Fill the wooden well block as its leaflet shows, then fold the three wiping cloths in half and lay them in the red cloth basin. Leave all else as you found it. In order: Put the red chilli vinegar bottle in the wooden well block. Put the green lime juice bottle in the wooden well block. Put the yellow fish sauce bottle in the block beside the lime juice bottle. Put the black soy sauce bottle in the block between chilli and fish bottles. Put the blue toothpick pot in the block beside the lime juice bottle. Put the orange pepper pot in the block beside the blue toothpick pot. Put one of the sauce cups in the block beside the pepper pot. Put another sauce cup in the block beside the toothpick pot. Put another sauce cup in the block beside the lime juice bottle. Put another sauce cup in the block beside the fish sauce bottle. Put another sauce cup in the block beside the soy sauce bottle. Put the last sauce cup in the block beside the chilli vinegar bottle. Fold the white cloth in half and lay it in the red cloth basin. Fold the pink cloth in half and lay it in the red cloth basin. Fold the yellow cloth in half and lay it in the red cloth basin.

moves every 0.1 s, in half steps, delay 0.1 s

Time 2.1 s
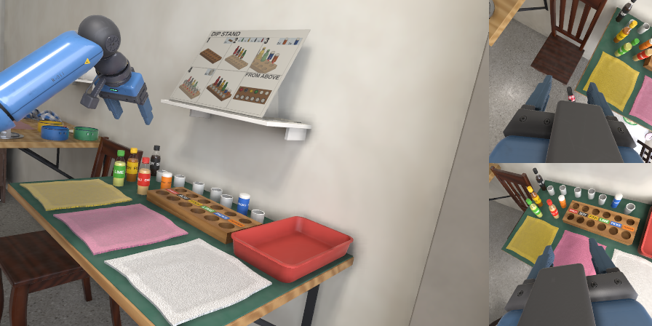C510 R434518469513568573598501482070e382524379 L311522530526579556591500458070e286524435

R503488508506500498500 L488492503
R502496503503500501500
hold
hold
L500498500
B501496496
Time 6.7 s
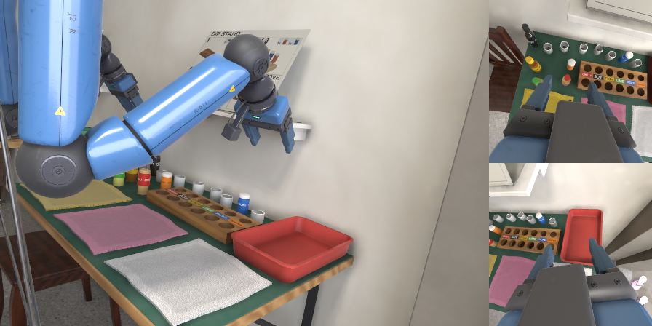C510 R518519438536565568588500453070e439527369 L418523536543577547573500432070e365527451

R501550502e493540497 L501550502e497542495
R500544500e496540498 L500544500e499540498
R499540498e500540500 L500538500e500540500
R499538498e500540500 L499538498e501540502
R500538500e500540500 L500538500e500540500
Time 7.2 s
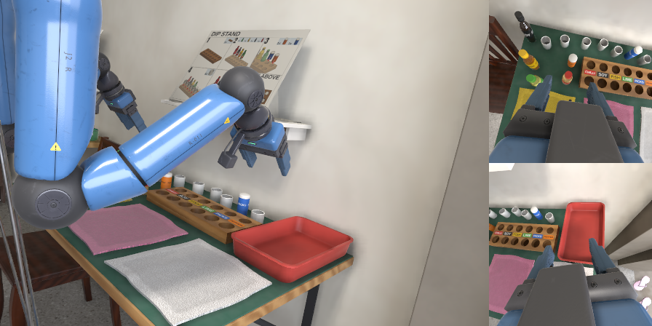C510 R518532439536565568588500453070e438538369 L418536536544577547573500432070e365538450

R500538500e500540500 L500540500e500540500
R500540500e500540500 L500538500e500540500
R500540500e500540500 L500540500e500540500
R500540500e500540500 L500540500e500540500
R500538500e501540502 L499538498e501540502
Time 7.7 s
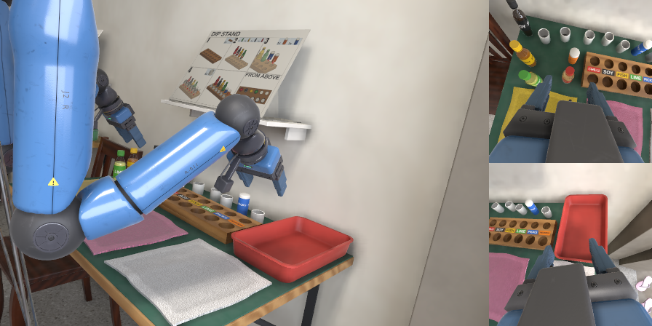C510 R518543439536565568588500453070e438550368 L418547536544577547573500432070e365549450

R500538500e500540500 L500538500e500540500
R500536500e503540501 L500536500e501540502
R500528500e508540504 L500526500e504540509
R500512500e508526504 L500512500e504524509
hold
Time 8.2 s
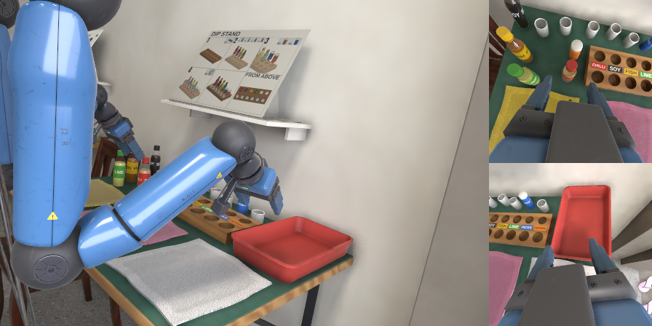C510 R518553439536564568588500453070e439561369 L418557536544577547573500432070e365560451

hold
hold
hold
L500502500
L503508505
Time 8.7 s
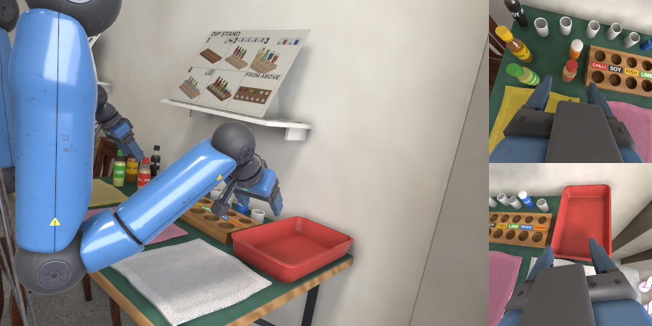C510 R518553439536564568588500453070e439562369 L418557536544577547573500432070e366561452

L507516507498500501497
L512526511
L514532514498500501500
L516534516498500501497
L516534516498500501497
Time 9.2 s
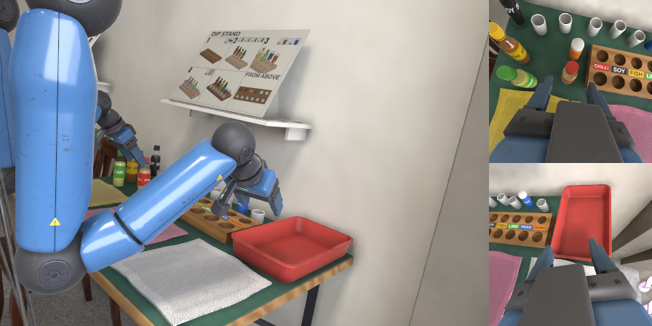C510 R518553439536565568588500453070e439562369 L420563538543578546573500432067e366561452

L516534516
L517534518
L517534518
L514532517499500503497
L513526516
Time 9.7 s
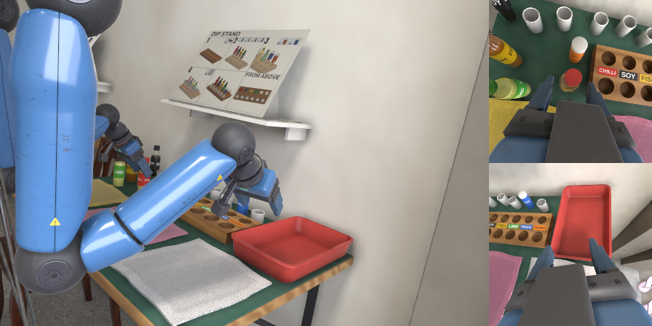C510 R518553439536565568588500453070e439562369 L425572543542579545573500432064e367561453

L513522513500500500500
L510518508
L506510506
L502504503
hold
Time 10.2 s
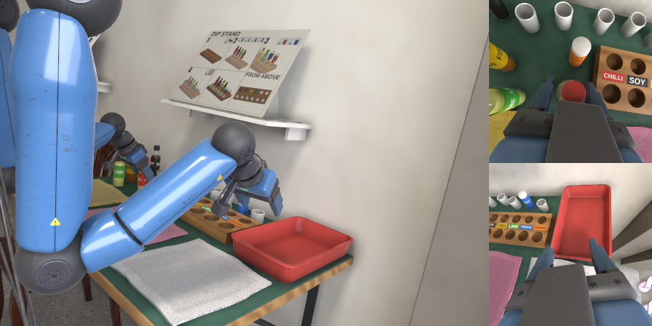C510 R518553439536565568588500453070e439562369 L428578546542579545573500432061e368561455

hold
hold
hold
L499500498
hold
hold
hold
L500498500500500500495
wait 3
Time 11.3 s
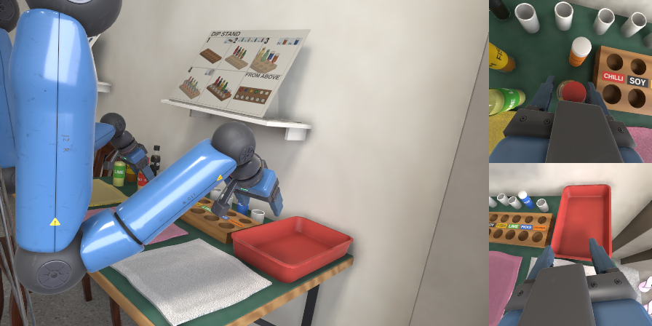C510 R518553439536565568588500453070e439562369 L428578547542579545573500432061e368561455

L500500500500500500495
hold
L499500498500500500495
hold
L500500500500500500495
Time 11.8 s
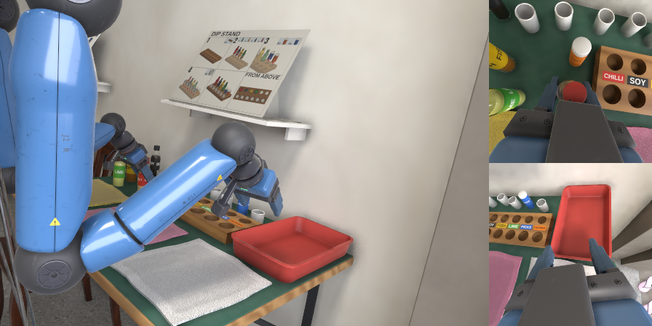C510 R518553439536565568588500453070e439562369 L428578546542579545573500432046e368561455

hold
L500500500500500500495
hold
L500500500500500500495
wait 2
L500490500
L502478499
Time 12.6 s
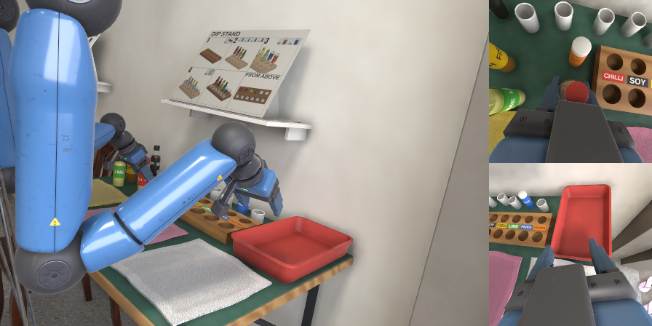C510 R518553439536565568588500453070e439562369 L428578546542579545573500432043e368561455

L504464499
L506456498
L511456498
L516466499
L529478497
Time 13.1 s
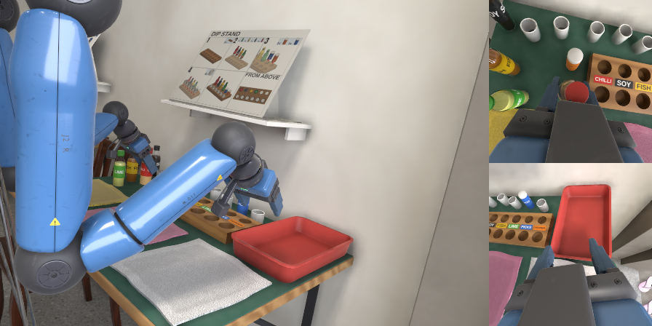C510 R518553439536564568588500453070e439562369 L430568546542579545573500432043e370560458

L541490497501500497500
L545496496
L547498495500500500500
L547498495
L547496495
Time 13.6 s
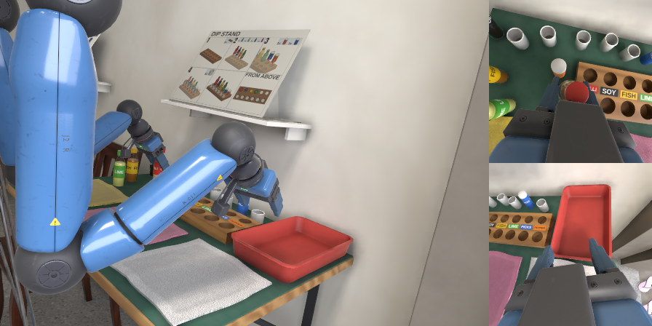C510 R518553439536565568588500453070e439562369 L442566545542579545573500432043e375559462

L547498495
L545498496
L545500496
L544500497
L535506498
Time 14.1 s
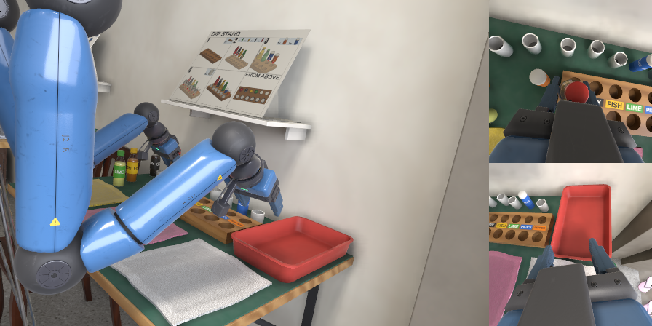C510 R518553439536565568588500453070e439562369 L455566544542579545573500432043e381557465

L527510501
L517512503
L509508503
L504504502
hold
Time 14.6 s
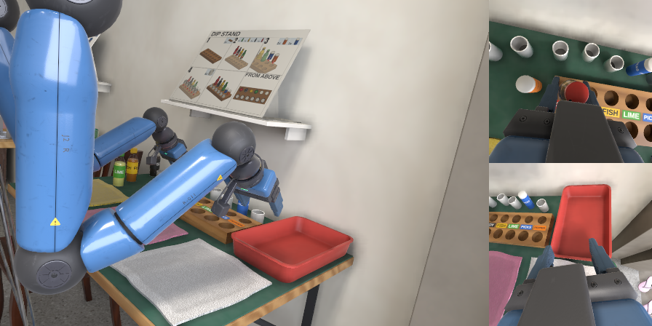C510 R518553439536565568588500453070e439562369 L460569545542579545573500432043e384556467

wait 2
L499500498499500498500
L500502500498500497500
L500504500
L499504498
L499504498
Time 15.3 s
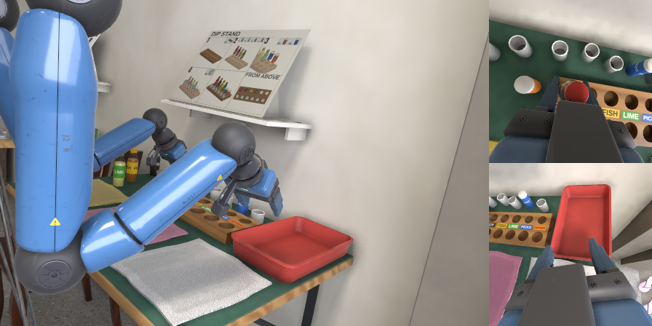C510 R518553439536565568588500453070e439562369 L460570545543579544573498432043e384556467

L500506500
L500506500
L499504498
hold
hold
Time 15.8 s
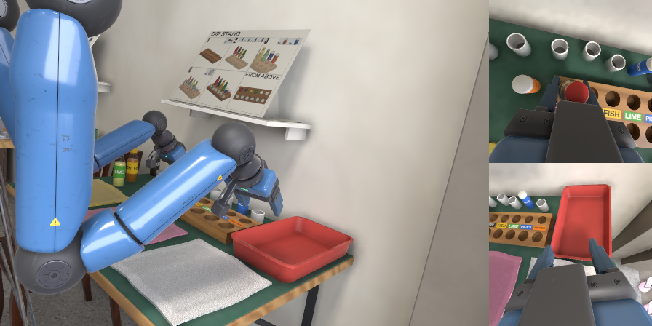C510 R518553439536565568588500453070e439562369 L460571545543579544573498432043e384556466

L500498500
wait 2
L500502500
L500504500
L500506500
L500510500
L499512498
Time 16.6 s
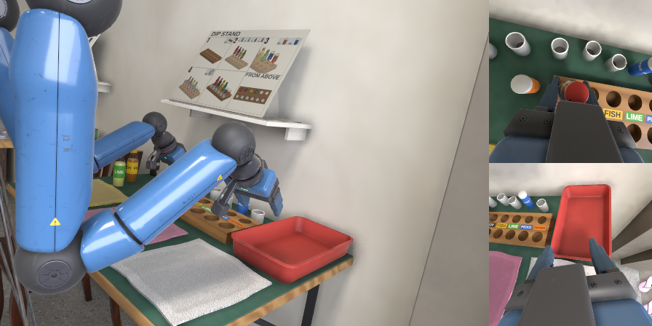C510 R518553439536565568588500453070e439562369 L460572545543579544573498432043e383556466

L499510498
L500508500
L498506501
L498508501
L498510501
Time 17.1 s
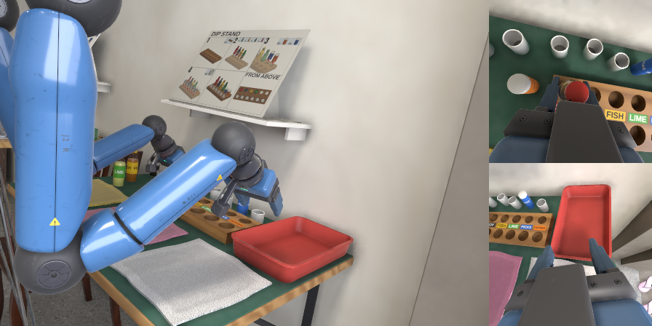C510 R518553438536564568588500453070e439562369 L460575545544578544573498432043e383556465

hold
hold
L497510499499500503513
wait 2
L500506500
hold
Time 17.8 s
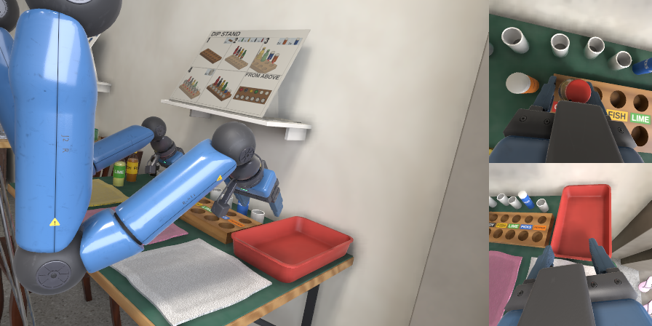C510 R518553439536565568588500453070e439562369 L460576545543579544573499432056e383557465

hold
L500498500
hold
hold
L493486493
L484472484
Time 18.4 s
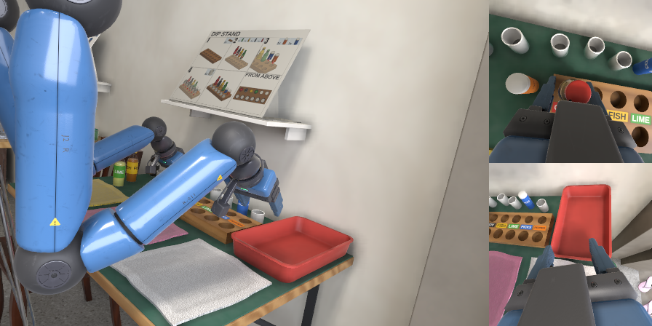C510 R518553439536565568588500453070e439562369 L460576545543579544573499432056e383557465

L476456475
L467446469500500500503
L461446471500498500500
L455454479498496501505
L444470492498494501500
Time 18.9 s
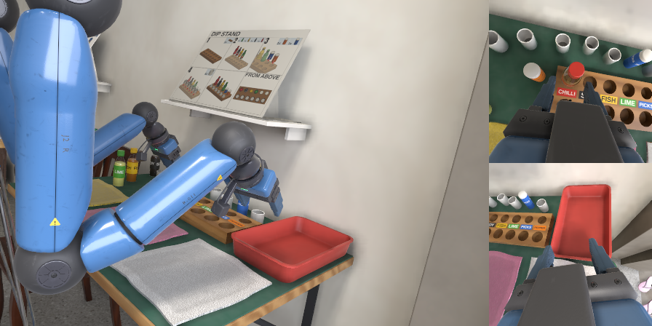C510 R518553439536564568588500453070e439562369 L453564539543578545573499432056e380558462

L433484504500492500500
L425490509500492500500
L421492512500490500503
L424494512500490500500
L424494512499490503500
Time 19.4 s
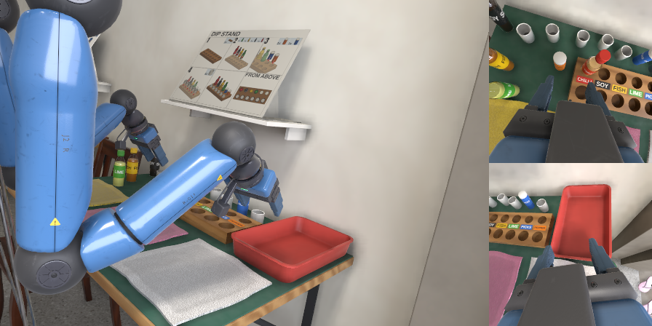C510 R518553439536565568588500453070e439562369 L434559539540579548578498438064e373560459

L422494513499490503500
L422494513501490502504
L424494512501490502500
L424494512500490500500
L424494512500488500500
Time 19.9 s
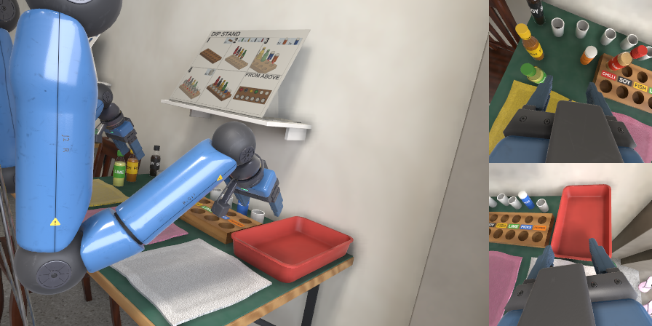C510 R518553439536564568588500453070e439562369 L413557542534579551584499445068e367561456

L427496513501490502500
L439506517501492502500
L458518523500492500500
L487536530
L508550538499498503497
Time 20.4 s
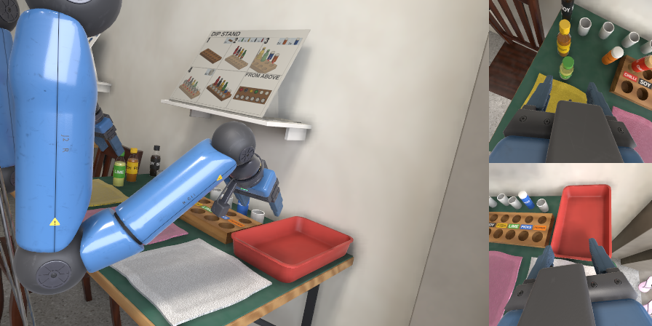C510 R518553439536564568588500453070e439562369 L395558547530579554588499453068e364561454

L520558542
R500500500 L522558541500500500495
L520552534
L517542529502500499495
L512530521
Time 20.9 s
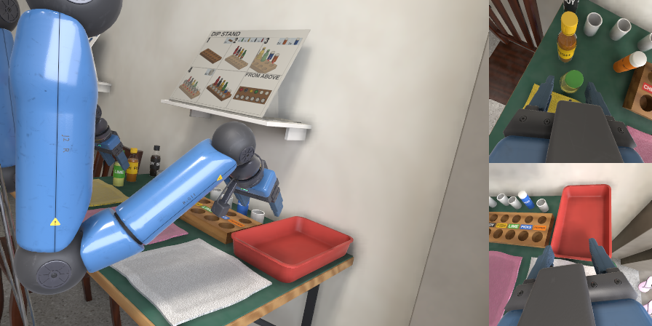C510 R518553439536565568588500453070e439562369 L400573558529579554588500453063e365561456

L506520513
L503510505
L501502502
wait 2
L500498500500500500495
hold
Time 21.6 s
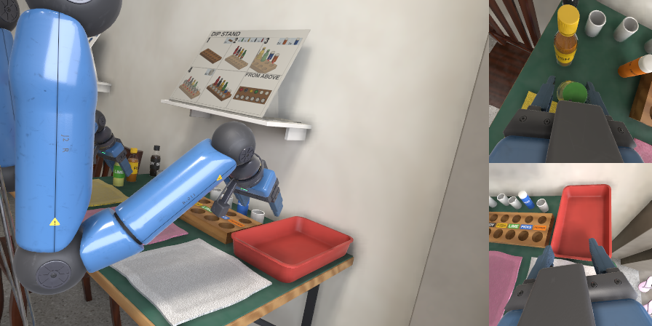C510 R518553439536565568588500453070e439562369 L401578561529579554588500453058e365561457

L500500500
L500500500500500500495
hold
L500500500500500500495
hold
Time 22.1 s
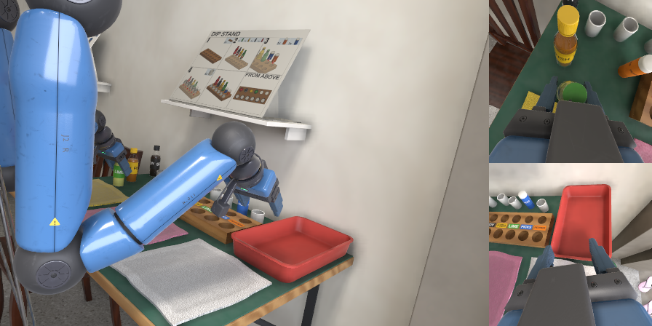C510 R518553439536565568588500453070e439562369 L401578561529579554588500453044e365561457

L500500500500500500495
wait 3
L500500500500500500495
hold
hold
L501482497
L504464495500500500505
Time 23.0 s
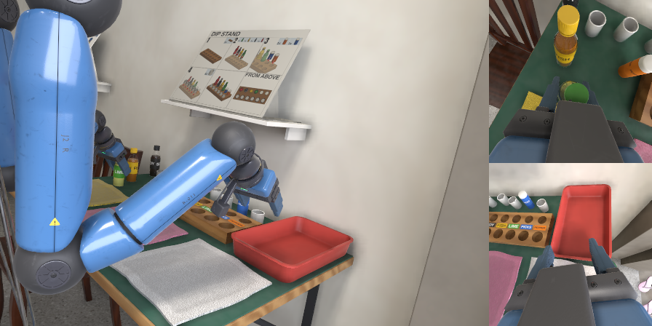C510 R518553439536565568588500453070e439562369 L401578561529579554588500453042e365561457

L507448493
L511440488500502500500
L528452477500506500500
L546472467500508500500
L554488459500510500500
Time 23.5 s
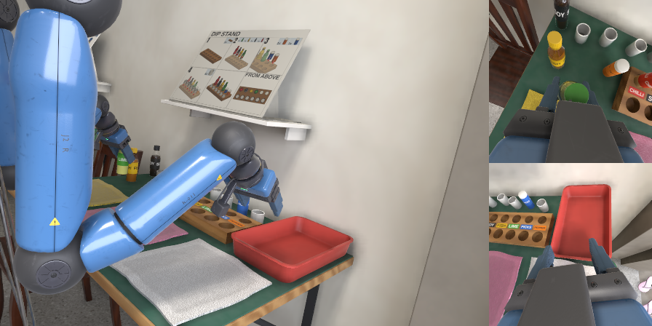C510 R518553439536565568588500453070e439562369 L406565557530579553587500451042e367560460

L559496456500512500500
L563498454500512500500
L563498454500512500500
L561498455499512498500
L561498455499512498500
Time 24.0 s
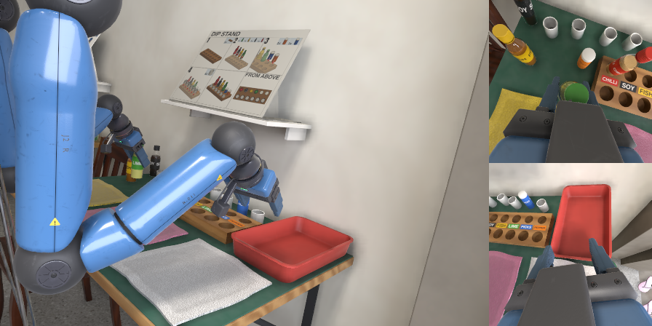C510 R518553439536565568588500453070e439562369 L423564545535579550581500442042e369561457

L563498454500512500500
L562498452500510500500
L560498453500510500500
L561498455500512500500
L561496455499512498500
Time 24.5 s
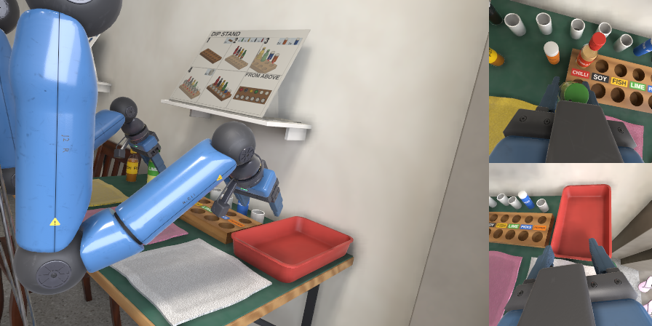C510 R518553439536565568588500453070e439562369 L440564532540579546575500434042e371561454

L561498455499512498500
L563498454500512500500
L563496454500512500500
L561496455499512498500
L562498456499512498500
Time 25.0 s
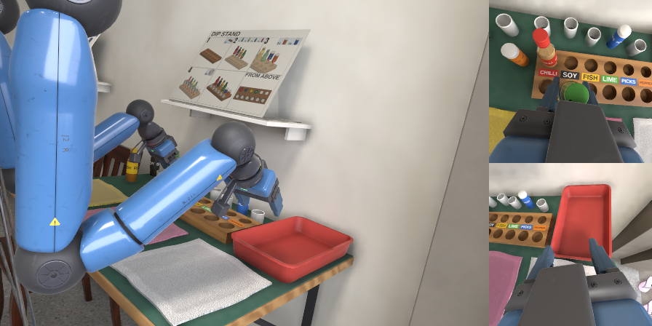C510 R518553439536565567588500453070e439562369 L458564519545579541567500426042e376560455

L564498467500508500500
L568500479500504500500
L571500491
L574502499
L573502502
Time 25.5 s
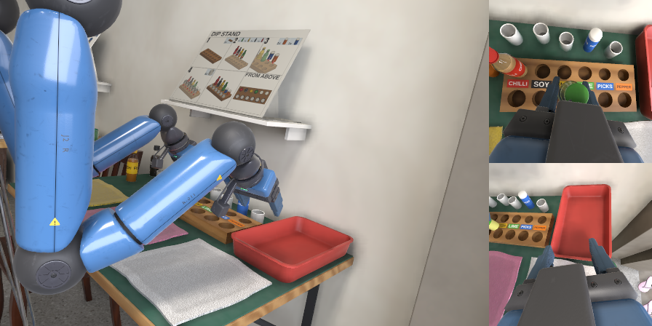C510 R518553439536565567588500453070e439562369 L477564513547579539563500423042e386557457

L572500503
L559504502
L544510502
L526516502
L511516502
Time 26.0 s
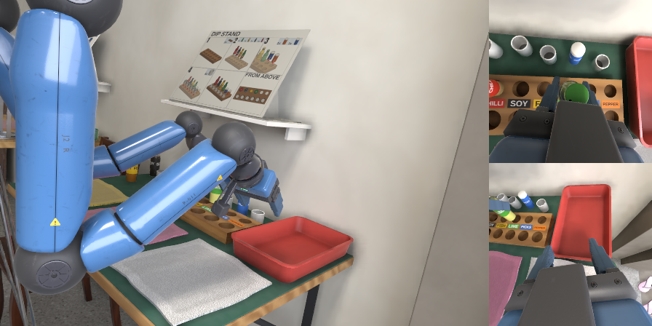C510 R518553439536565568588500453070e439562369 L493566513547579539563500423042e398552460

L503508501
L500502500500502500500
hold
hold
L499502498
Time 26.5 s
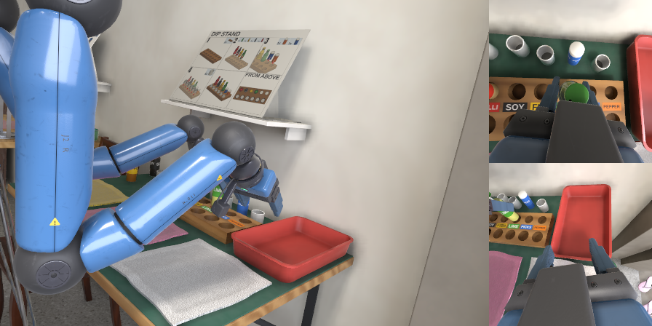C510 R518553439536565568588500453070e439562369 L494569514548579538563500422042e399552460

L499504498499500498500
L498506501
L498508501
L500508500
L500508500
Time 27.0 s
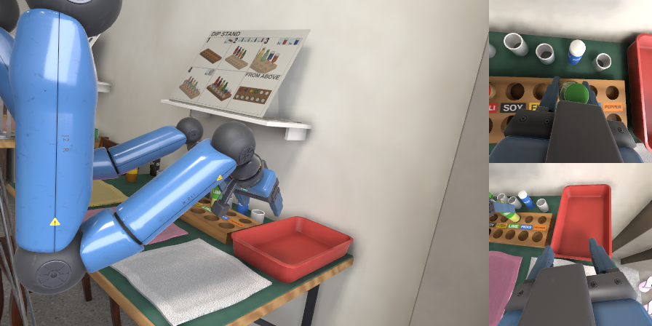C510 R518553439536565568588500453070e439562369 L494570514548579538563499422042e398552460

L499508498
L499510498
L500512500
L498512501
L498510501
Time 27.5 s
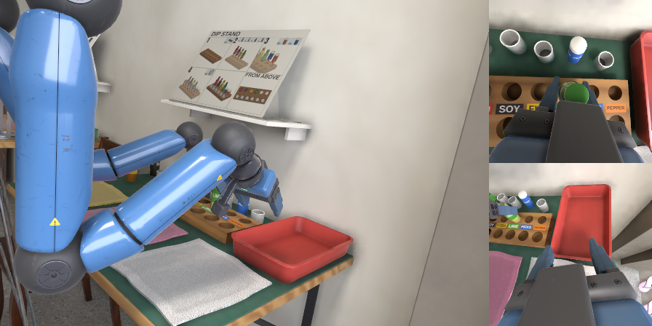C510 R518553439536565568588500453070e439562369 L494574514548579538563499422042e397553460

L499510498
hold
hold
L500502500
hold
L500502500500500500514
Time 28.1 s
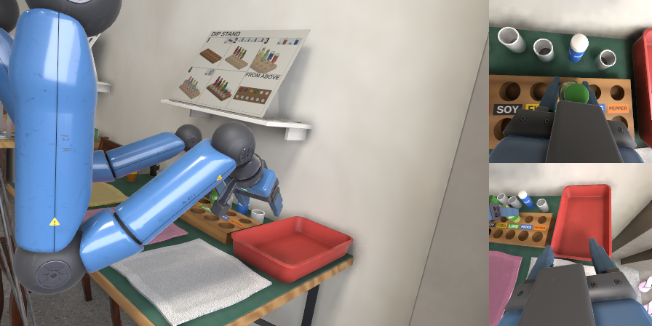C510 R518553439536564568588500453070e439562369 L494575514549579538563499422042e397553460

hold
hold
hold
hold
hold
hold
